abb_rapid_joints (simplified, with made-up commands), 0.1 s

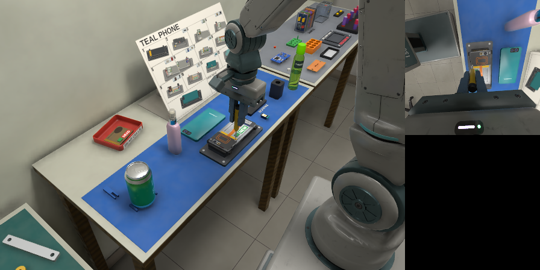R joints 17 11 -7 130 2 40 -111, 390 -144 853, 0 0 -100, 100 -9 0, 14. Torso joints 407. Base. Camera 120 431 1359, 41 -62 -67, -84 -55 0
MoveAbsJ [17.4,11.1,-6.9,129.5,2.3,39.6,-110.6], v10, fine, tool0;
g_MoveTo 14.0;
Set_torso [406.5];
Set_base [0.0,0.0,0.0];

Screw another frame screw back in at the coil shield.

MoveAbsJ [11.7,11.8,-13.1,129.2,4.5,39.9,-80.7], v300, fine, tool0;
g_MoveTo 0.0;
Set_base [0.1,-0.1,0.0];
